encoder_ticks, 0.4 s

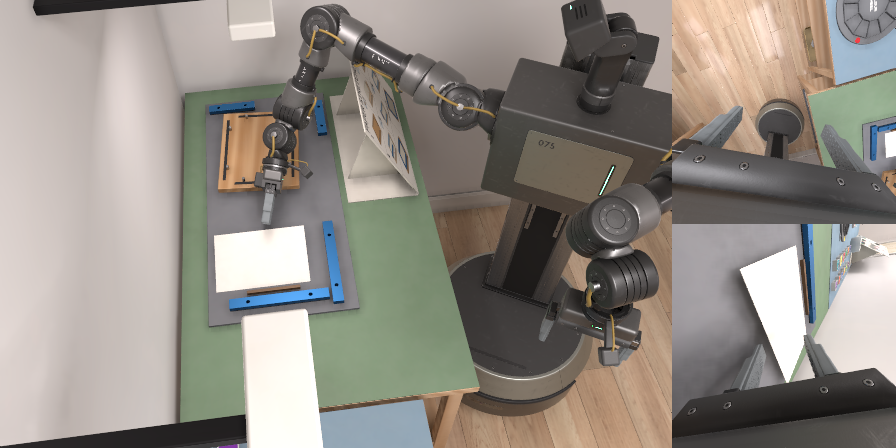R joints 42 110 -104 103 29 17 -18, 339 -657 839, 83 17 -53, 48 29 83, 54. L joints 138 -9 -139 56 -77 69 141, 581 88 1161, 0 0 -100, 0 -100 0, 110. Torso joints 641. Base. Camera 1184 -72 2166, -54 -25 -80, -39 92 -2
2525,3294,860,3218,2376,2247,1841,54,3617,1944,463,2688,1169,2834,3649,110,641,0,0,2048

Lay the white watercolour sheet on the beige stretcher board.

2525,3282,864,3221,2372,2233,1837,54,3617,1944,463,2688,1169,2835,3649,110,641,0,0,2048
